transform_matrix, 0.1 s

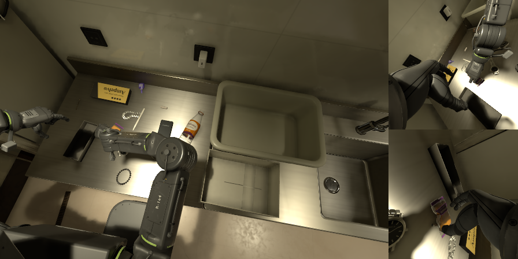R 495 113 849, 45 -3 -89, 5 100 -1, 46, tips 12 10 105, 20 69 105, 6 69 105, -8 34 55, -18 33 50. L 423 201 1053, -1 0 -100, -86 50 0, 48, tips 13 2 104, 13 -80 105, 5 -37 62, -9 -34 55, -18 -33 50. Base. Camera 249 -282 1666, 38 2 -92, 16 -99 5
right matrix: -0.892 0.055 0.450 0.495 0.046 0.998 -0.031 0.113 -0.451 -0.007 -0.893 0.849; gripper: 0.046; thumb: 0.012 0.010 0.105; index: 0.020 0.069 0.105; middle: 0.006 0.069 0.105; ring: -0.008 0.034 0.055; little: -0.018 0.033 0.050
left matrix: -0.503 -0.864 -0.006 0.423 -0.864 0.503 -0.003 0.201 0.006 0.003 -1.000 1.053; gripper: 0.048; thumb: 0.013 0.002 0.104; index: 0.013 -0.080 0.105; middle: 0.005 -0.037 0.062; ring: -0.009 -0.034 0.055; little: -0.018 -0.033 0.050
base: 0.000 0.000 0.000

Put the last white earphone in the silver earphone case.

right matrix: -0.891 -0.128 0.436 0.495 -0.118 0.992 0.050 0.102 -0.438 -0.007 -0.899 0.852; middle: 0.006 0.068 0.105; little: -0.017 0.033 0.050
left matrix: -0.503 -0.864 -0.005 0.423 -0.864 0.503 -0.003 0.201 0.005 0.003 -1.000 1.053; little: -0.017 -0.033 0.050
